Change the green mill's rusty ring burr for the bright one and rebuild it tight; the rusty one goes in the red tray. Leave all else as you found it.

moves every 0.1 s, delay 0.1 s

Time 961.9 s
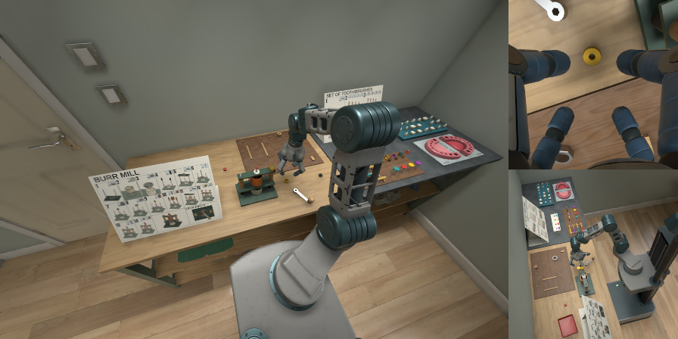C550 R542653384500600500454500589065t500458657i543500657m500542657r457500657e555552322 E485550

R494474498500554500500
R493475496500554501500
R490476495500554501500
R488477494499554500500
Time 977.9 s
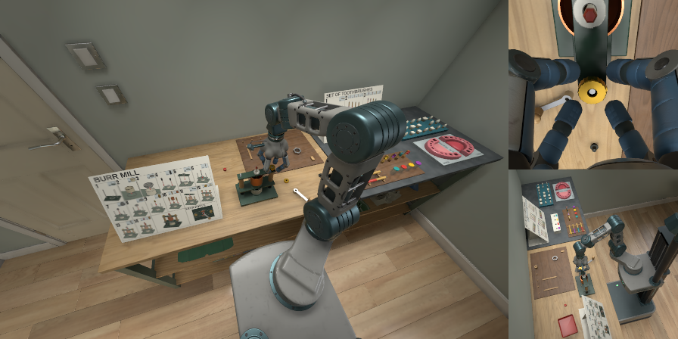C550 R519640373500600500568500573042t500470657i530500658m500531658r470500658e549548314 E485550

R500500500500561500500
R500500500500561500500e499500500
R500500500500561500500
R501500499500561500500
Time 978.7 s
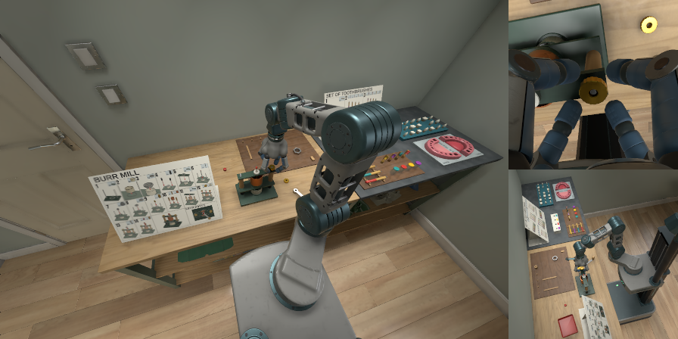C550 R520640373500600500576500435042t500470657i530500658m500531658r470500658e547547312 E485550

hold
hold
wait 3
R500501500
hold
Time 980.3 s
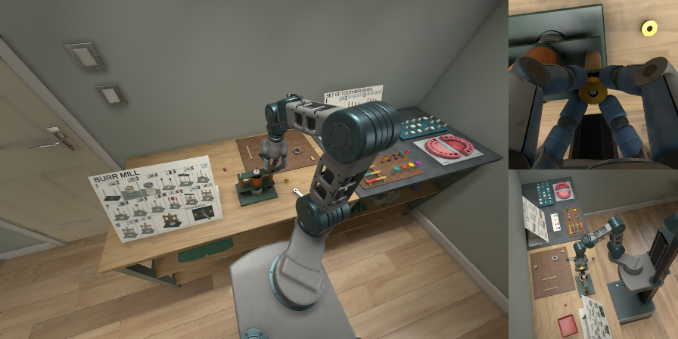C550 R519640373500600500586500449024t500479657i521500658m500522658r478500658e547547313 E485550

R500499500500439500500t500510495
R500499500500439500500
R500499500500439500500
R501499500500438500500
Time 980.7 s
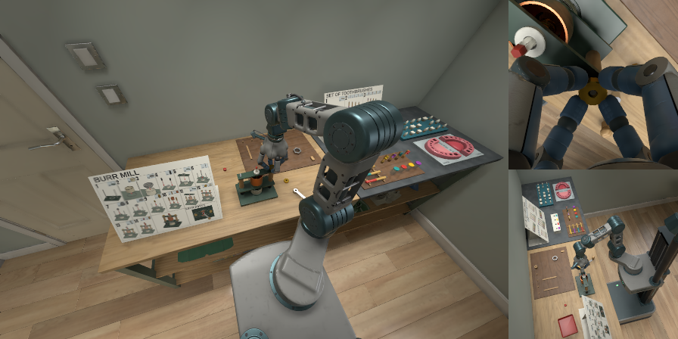C550 R519640373500600500590500543023t500480657i520500657m500521657r479500657e548548313 E485550

R501499500500438500500
R501499500500439500500
R501499500500440500500
R500499500500439500500
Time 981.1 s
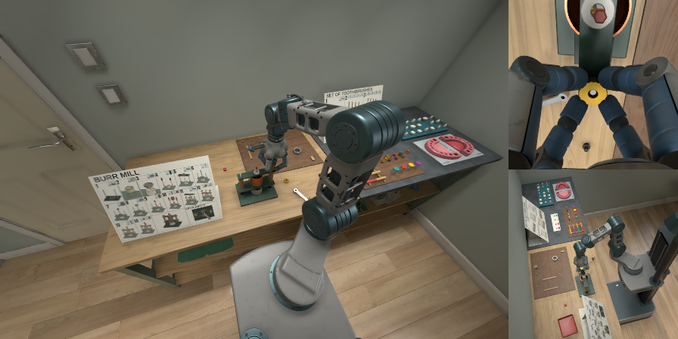C550 R519640373500600500522499597023t500480657i520500657m500521657r479500657e550548313 E485550

R500499500500439500500e505502503
R500499501500439500500
R500499501500439500500
R500499501500439500500
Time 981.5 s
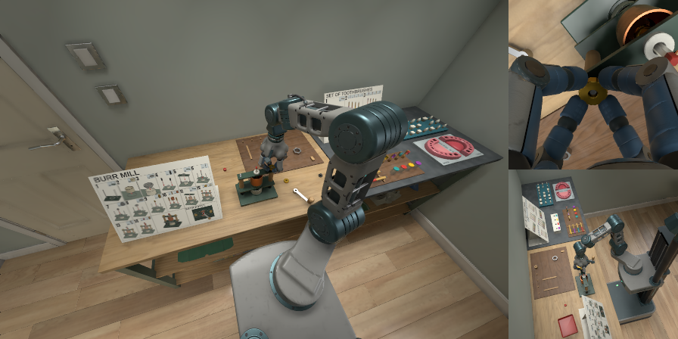C550 R519640373500600500438500579023t500480657i520500657m500521657r479500657e551549314 E485550

R500499501500439500500
R500499501500439500500
R500499501500439500500
R500499501501439500500
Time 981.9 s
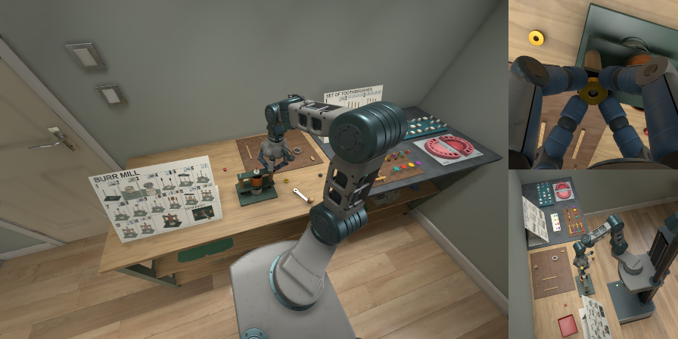C550 R519640373500600500400500501023t500480656i520500657m500521657r479500657e551549315 E485550

R500499500501439500500
R500499500500439500500
R499499500500439500500
R499499500500439500500
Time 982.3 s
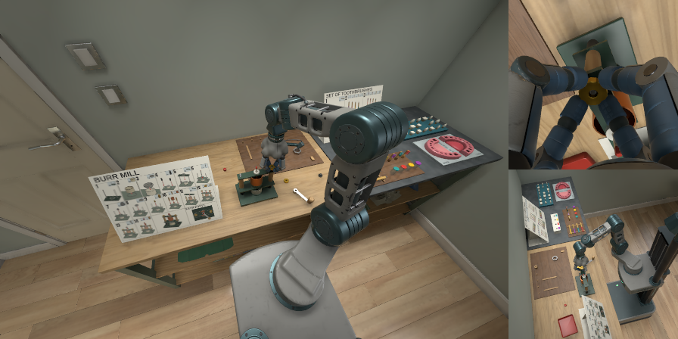C550 R520640373500600500436500423023t500480656i520500657m500521657r479500657e552549314 E485550

R500499500501442500500
R500499500500463500500
R500499500500486500500
hold
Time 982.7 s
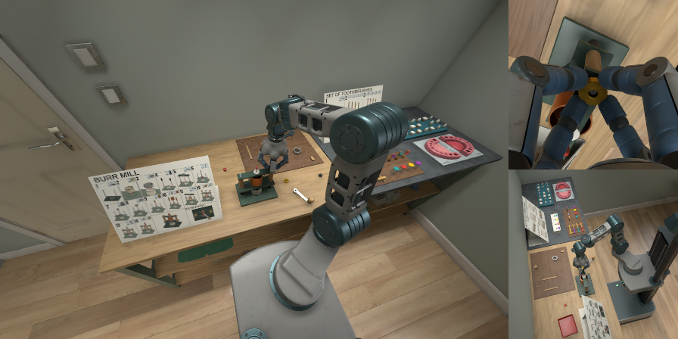C550 R519640373500600500496500400023t500480656i520500657m500521657r479500657e552549315 E485550

hold
hold
hold
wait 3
R499498500500501500500t500505498i491500496m500491496r509500496
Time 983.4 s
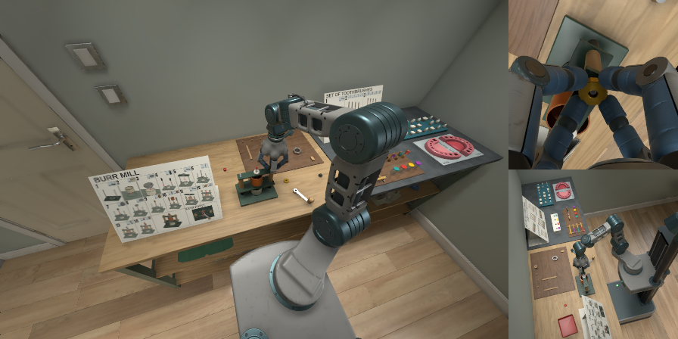C550 R520640373500600500498500400023t500480656i520500657m500521657r479500657e552549315 E485550

R499498500500502500500t500501500i499500500m500501500r499500500
R499499500500503500500t500498500i502500500m500502500r498500500
R500499500500508500500t500496500i504500500m500504500r496500500
R500499499500528500500t500492500i508500500m500508500r492500500
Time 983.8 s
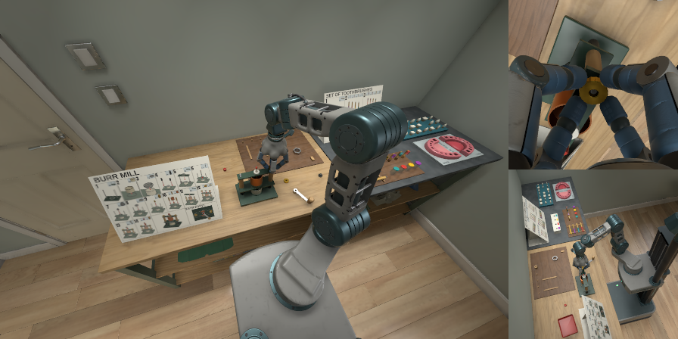C550 R519640374500600500491500400028t500477657i523500658m500524658r476500657e552549315 E485550

R500500499500548500500i508500499r493500500
R500500500500559500500i505500500m500504500e502502500
R500500501500561500500t500498500
R501500500500561500500
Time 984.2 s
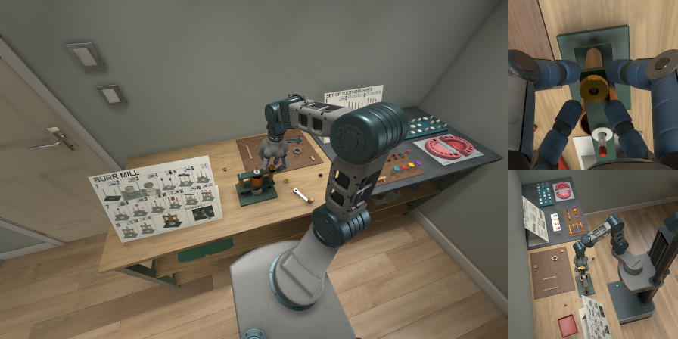C550 R519640373500600500423500436041t500470657i530500657m500530658r470500657e552549314 E485550

R499500500500561500500
R500500500500561500500
R501500500500561500500
R500500500500561500500
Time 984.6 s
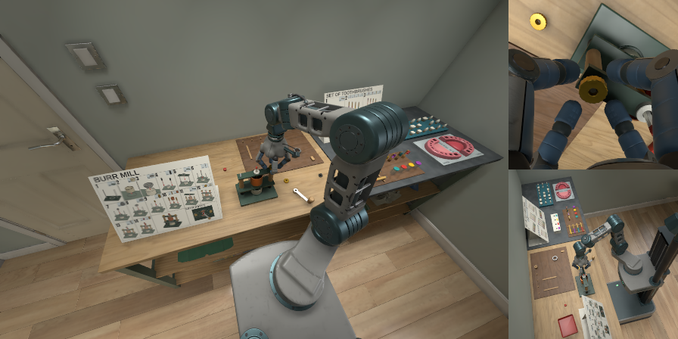C550 R519639373500600501402500520042t500470657i530500658m500530658r470500657e551549314 E485550

R499500500499561500500
R500500500499561500500
R500500500500561500500
R500500500500561500500
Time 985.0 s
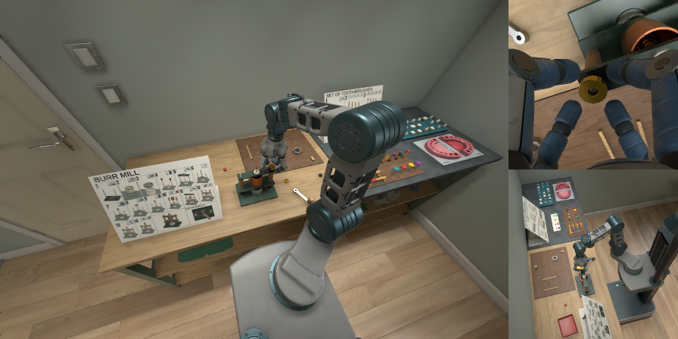C550 R519640373500600500454500589042t500470657i530500658m500530658r470500657e550548314 E485550

R500500500500561500500e501500500
R500500500500561500500
R501500500500561500500
R500500500500561500500
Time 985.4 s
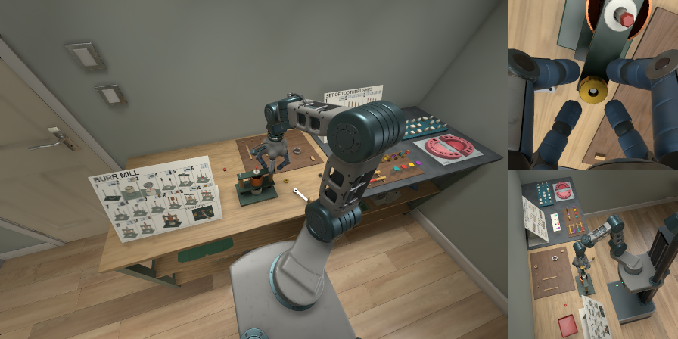C550 R519640373500600500540500591042t500470657i530500658m500530658r470500657e550548314 E485550

R500500500500561500500
R500500500500561500500
R500500500500561500500
R500500500500561500500e499499498
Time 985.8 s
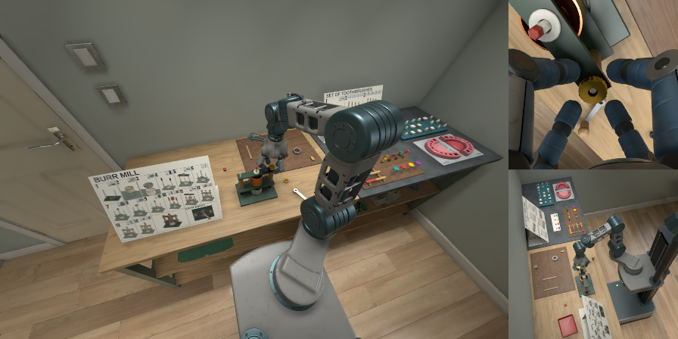C550 R519640373500600500593500536042t500470657i530500658m500530658r470500657e548548314 E485550

R500499500500561500500
R500499500500560500500
R499500500500556500500
R500500500500536499500
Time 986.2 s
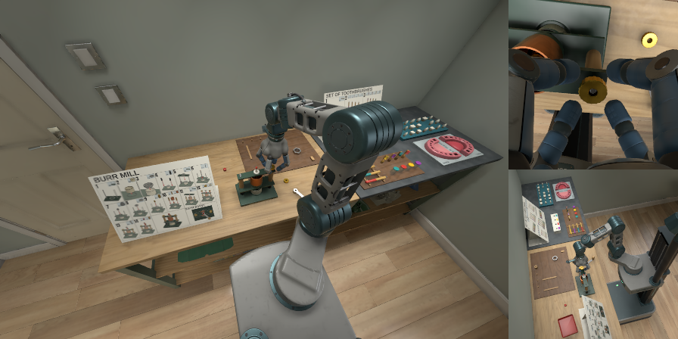C550 R519640373500600500587500451042t500470657i530500658m500530658r470500657e547548313 E485550

R501500499500514499500
hold
R500500500
hold
hold
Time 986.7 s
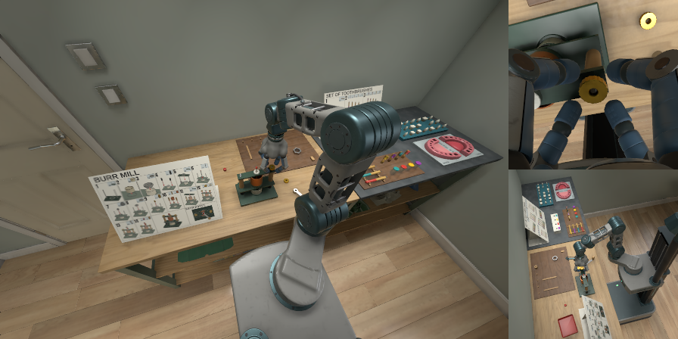C550 R519640373500600500574500433042t500470657i530500658m500530658r470500657e546547312 E485550

hold
R500501500
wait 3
R500500500500499500500t500511500i488500500m500487500r512500500
R500500501500498500500
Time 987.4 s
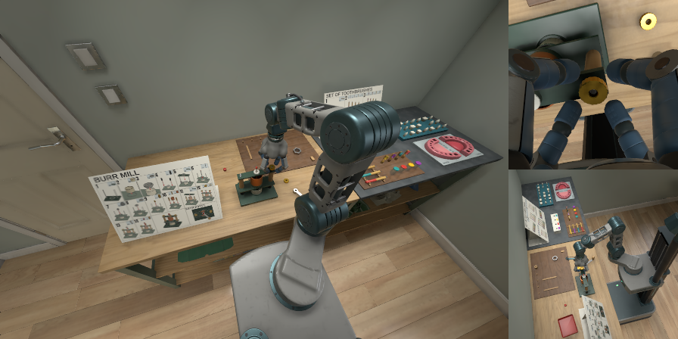C550 R519640373500600500575500433041t500470657i530500658m500530658r470500657e546547312 E485550

R500500501500497500500t500511500i488500499m500489499r512500500
R500499500500492500500t500501499i496500498m500495497r503500498
R500500500500472500500t500504496i490500494m500488493r510500494
R500500500500452501500t500509494i484500490m500482489r517500490
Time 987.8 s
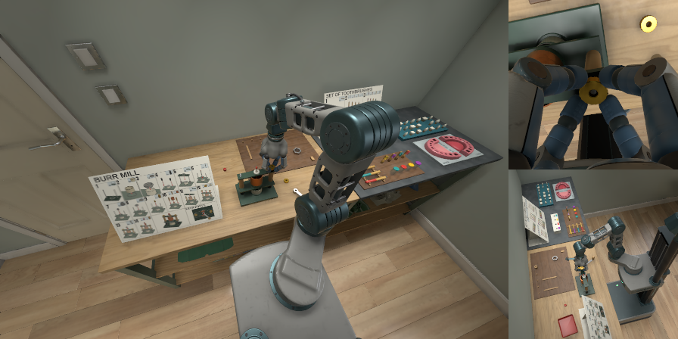C550 R519640373500600500579500438025t500479658i521500658m500522659r478500659e546547313 E485550

R500499500500441501500t500510495i484500491e508501502
R500499500500439500500t500509496m500483491
R500498500500439500500
R500498500500439500500m500484492
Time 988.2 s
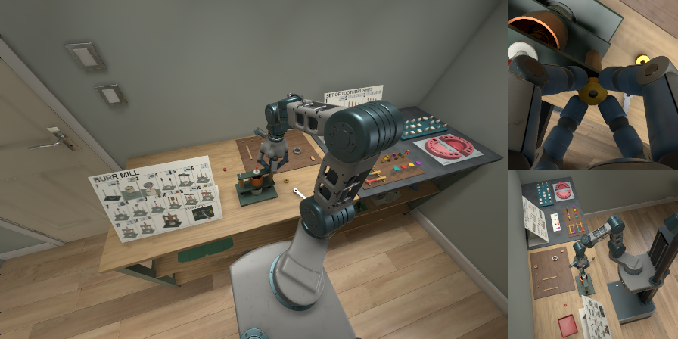C550 R519640373500600500597500522022t500479656i520500657m500521657r479500657e548548314 E485550

R500498500500439501500
R500498500500439501500
R500498500500439500500
R500498500501439500500
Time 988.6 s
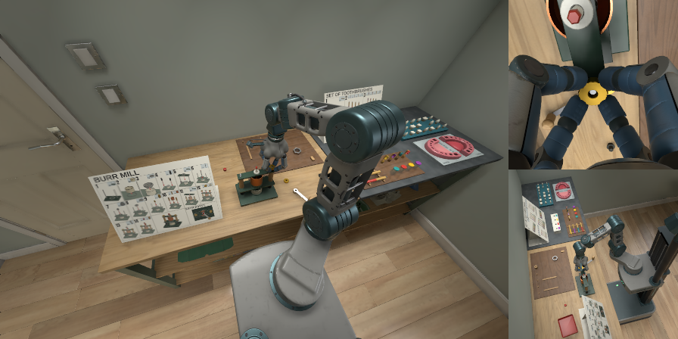C550 R519640373500600500553500585023t500479656i520500657m500521657r479500657e549548314 E485550

R500498500500439500500
R501498501500439500500
R500499501500439500500
R500498500500439500500
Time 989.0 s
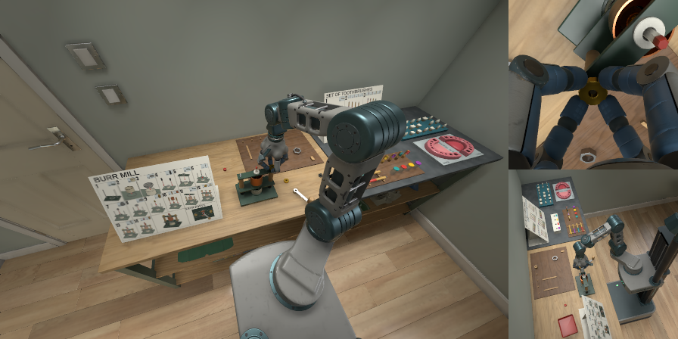C550 R520640373500600500457500590023t500479656i520500657m500521657r479500657e551548314 E485550

R500498501500439500500
R500499501500439500500
R500498501501439500500
R500498501501439500500
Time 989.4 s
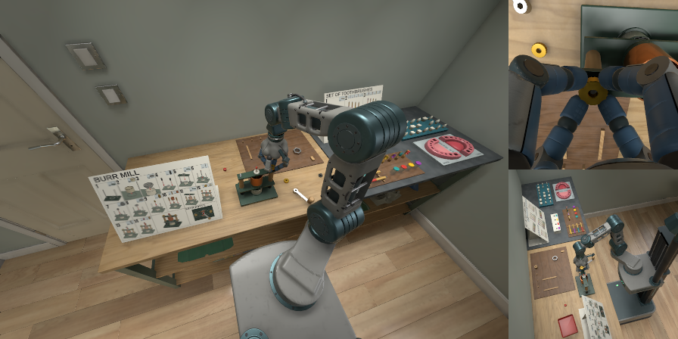C550 R519640373500600500406500534023t500479656i521500657m500521657r479500657e551549314 E485550

R500498501500439500500
R500498501500439500500
R500499501500439500500
R500498500500439500500
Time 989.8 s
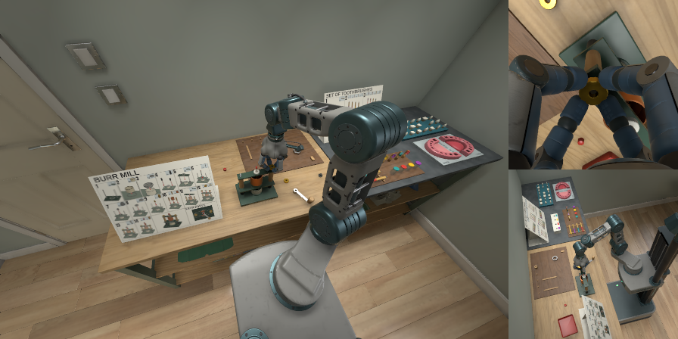C550 R519640373500600500421500439023t500479656i521500657m500521657r479500657e551549315 E485550

R500498500500439500500e505504500
R500499500501443501500
R500498500501463501500
R500499501500486500500
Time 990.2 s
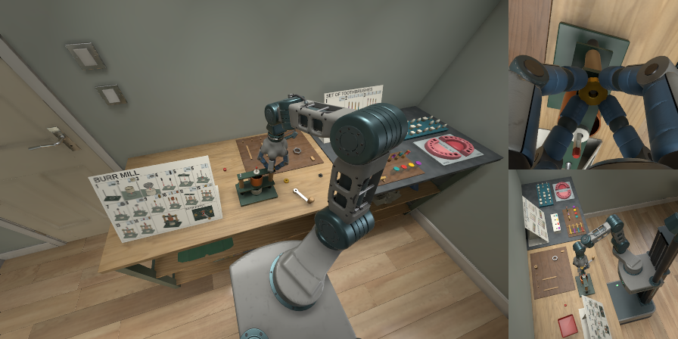C550 R519640374500600500492500400022t500479656i520500657m500521657r479500657e552550315 E485550

hold
hold
Rt500506497i488500495m500487494r512500494
R500498500500503500500t500502499i496500498m500496498r504500498
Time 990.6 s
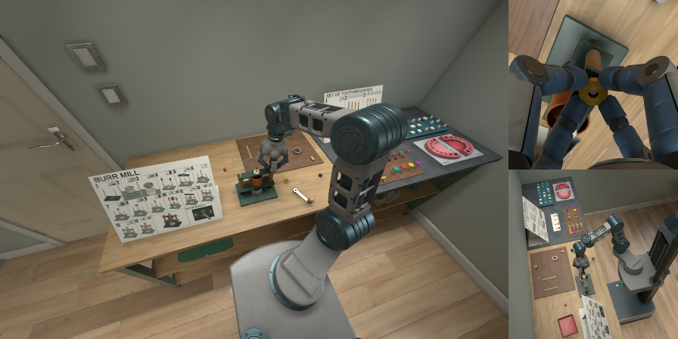C550 R519640373500600500498500400023t500479656i520500657m500521657r479500657e553550315 E485550

R500498500500504500500t500499500i501500500m500501500r499500500
R500499500500509500500t500497500i503500500m500503500r497500500
R500499500500528500500t500495500i505500500m500504500r495500500
R500500500500548500500t500492501i508500500m500508500r493500500
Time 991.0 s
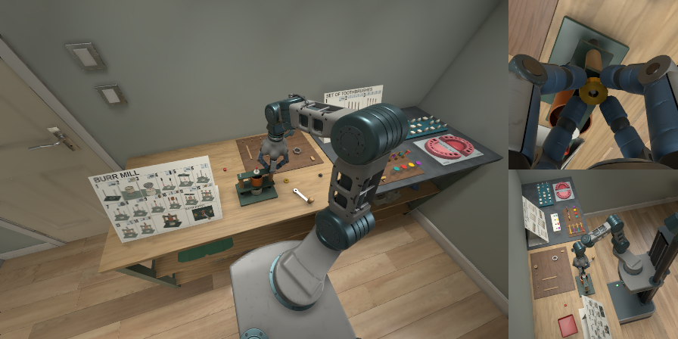C550 R519640373500600500486500401028t500477656i523500657m500524657r476500657e553550314 E485550

R500500500500558500500t500494501m500506500
R500500500500560500500
R500500500499561500500
R500500500499561500500
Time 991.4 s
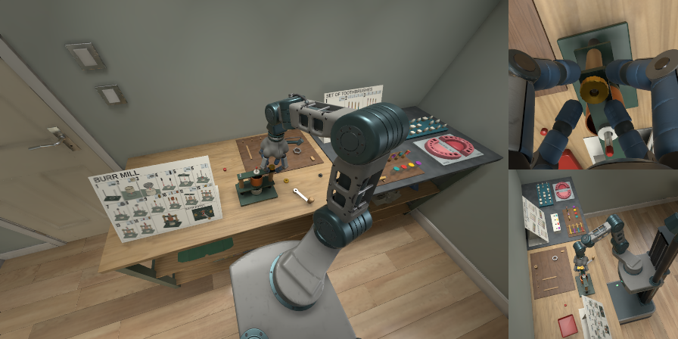C550 R520640374500600500424500435041t500470657i530500657m500530657r470500657e552549314 E485550

R500500500500560500500
R500500499500560500500
R500500500500561500500
R500500500499561500500
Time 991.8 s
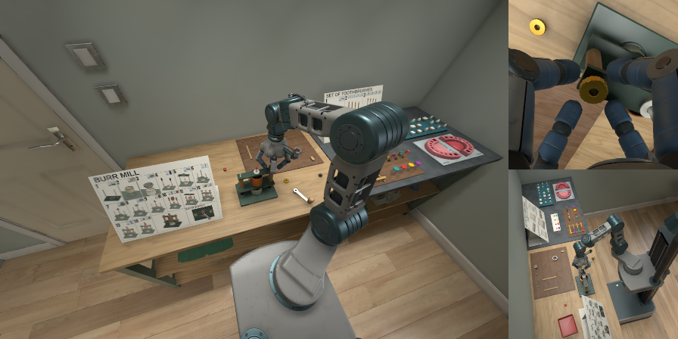C550 R519640373500600501404500529041t500470657i531500657m500530657r470500657e551549314 E485550

R500500500499560500500
R500500500500560500500
R500500500500560500500e501500500
R500500500500561500500
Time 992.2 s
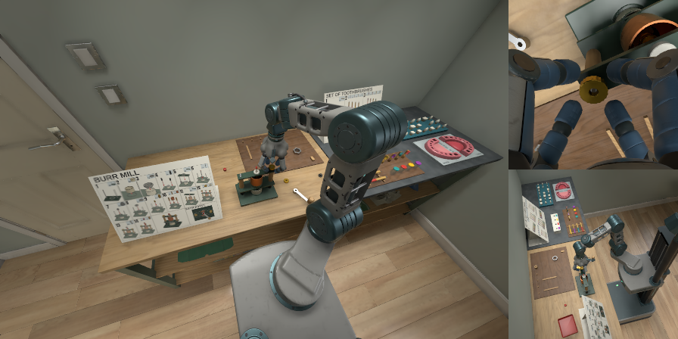C550 R519640373500600500462500592041t500470657i531500657m500530657r470500657e551548314 E485550

R501500500500561500500
R500500501500560500500
R499500500500560500500
R500500500500560500500
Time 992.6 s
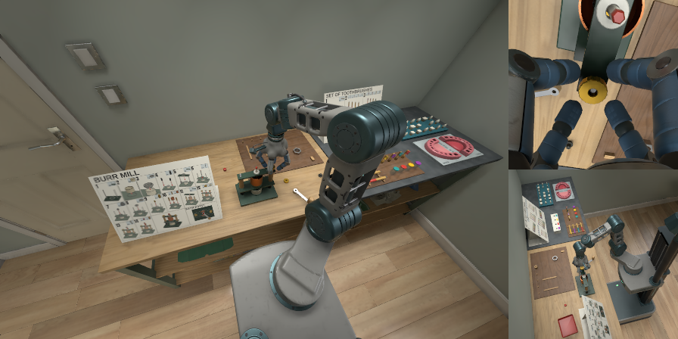C550 R519640374500600500547500588041t500470657i531500657m500530657r470500657e550548314 E485550

R500500500500561500500
R500500500500561500500
R500500500500560500500e500500498
R500499500500560500500
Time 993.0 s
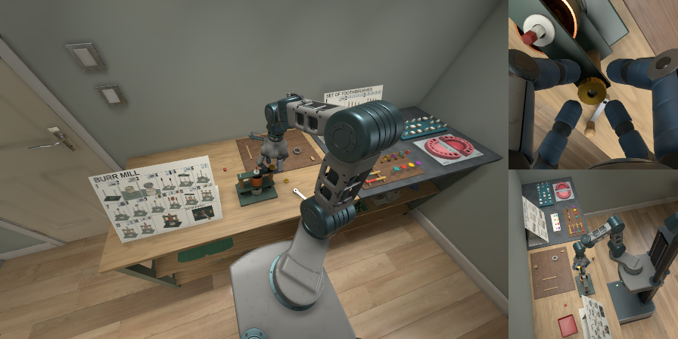C550 R519640373500600500596500529041t500470657i531500657m500530657r470500657e548548313 E485550

R501499500500560500500
R499500500500556500500
R499500500500536500500
R500500500500514500500
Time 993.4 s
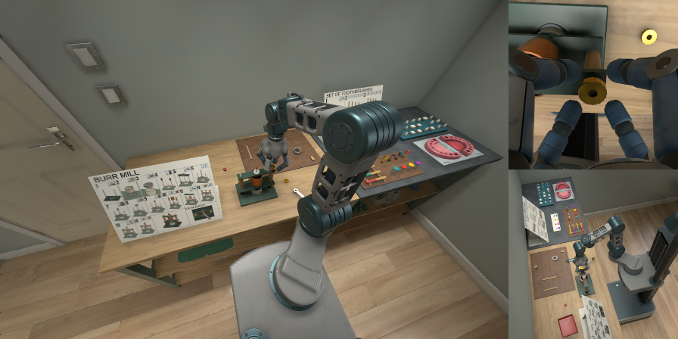C550 R519640374500600500580500441041t500470657i531500657m500530657r470500657e547547313 E485550

hold
hold
Rt500504500i496500500m500495500r504500500
hold
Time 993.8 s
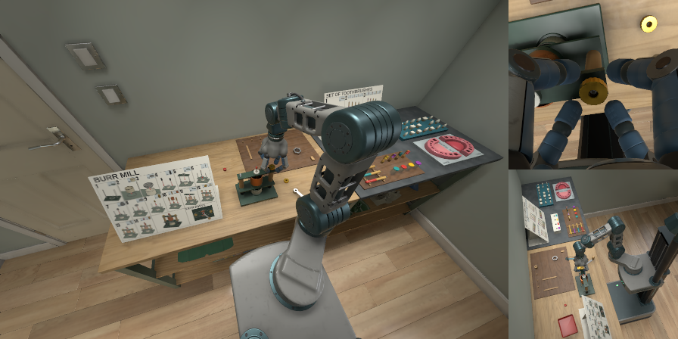C550 R519640374500600500577500436041t500470657i531500657m500530657r470500657e547547313 E485550

Rt500504500i496500500m500495500r504500500
Rt500504500i496500500m500495500r504500500
Rt500504500i496500500m500495500r504500500
Rt500504500i496500500m500495500r504500500
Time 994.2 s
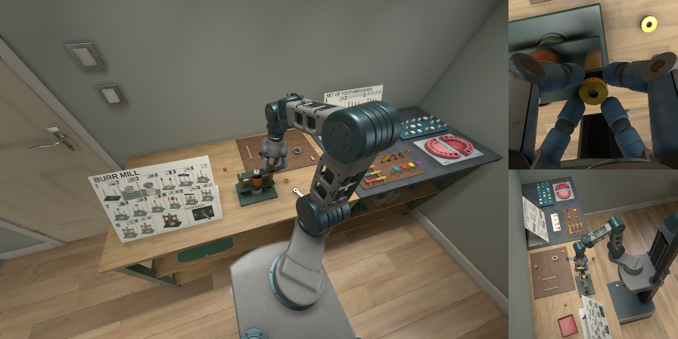C550 R519640374500600500577500436028t500477657i525500657m500523658r476500657e547547313 E485550

Rt500504500i496500500m500500499r504500500
R500500500t500504500i496500500m500501499r501500500
Rt500499500i496500500r499500500
Rt500502499i497500499m500496499r504500499
Rt500506497i492500496m500489496r511500496
Rt500509496i488500494m500486495r514500494
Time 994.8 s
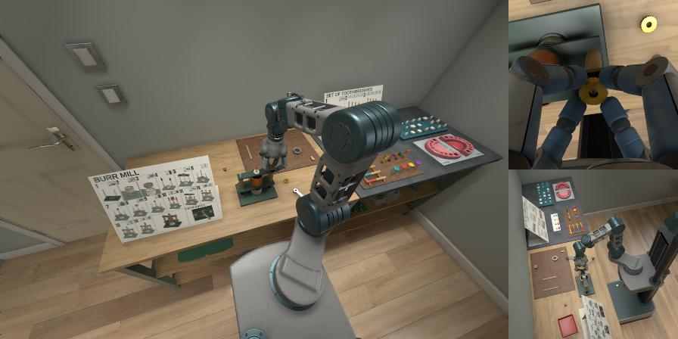C550 R519640374500600500577500437024t500479657i521500657m500522657r478500657e547547313 E485550

R500500500500496500500m500488495
R500500500500477500500
R500500500500456500500
R500499500500446500500i488500494m500487494r513500493
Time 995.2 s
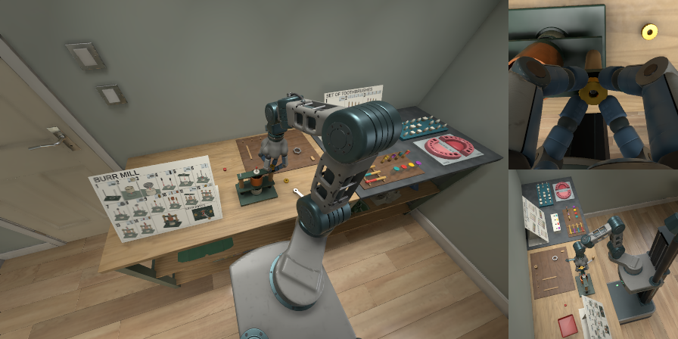C550 R519640373500600500593500464023t500480657i520500657m500521657r479500657e547548313 E485550

R501499500500444500500t500509496i486500493m500486493r515500493
R501500500500444500500t500511495i484500492m500484492r517500492
R501500500500444501500m500483492
R501499500500443501500r517500491
